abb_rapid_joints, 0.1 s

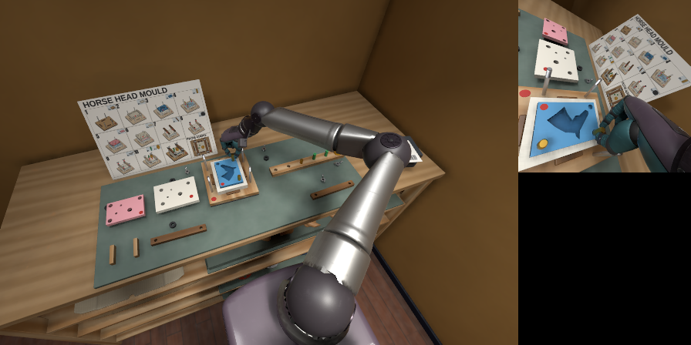R joints 52 80 82 89 -68 47 -21, 619 26 96, 0 0 -100, 63 77 0, 1, tips 16 35 124, 16 57 125, 7 45 64, -10 42 57, -21 41 52. Torso joints 713. Base. Camera 14 128 752, 59 -20 -78, -32 -95 0
MoveAbsJ [52.0,80.1,82.4,88.7,-67.7,47.1,-20.7], vmax, fine, tool0;
g_MoveTo 1.3;
Set_thumb [15.8,34.7,124.4];
Set_index [16.1,57.3,125.4];
Set_middle [6.7,44.6,64.2];
Set_ring [-9.8,42.5,57.0];
Set_little [-21.4,41.5,51.9];
Set_torso [712.6];
Set_base [0.0,0.0,0.0];

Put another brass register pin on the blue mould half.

MoveAbsJ [51.8,80.8,81.4,88.8,-68.3,46.1,-20.9], vmax, fine, tool0;
g_MoveTo 0.3;
Set_thumb [17.0,41.0,122.9];
Set_index [17.1,50.8,123.2];
Set_middle [6.7,44.1,64.3];
Set_ring [-9.9,41.8,57.6];
Set_little [-21.1,40.8,52.5];
Set_base [0.0,-0.1,0.0];
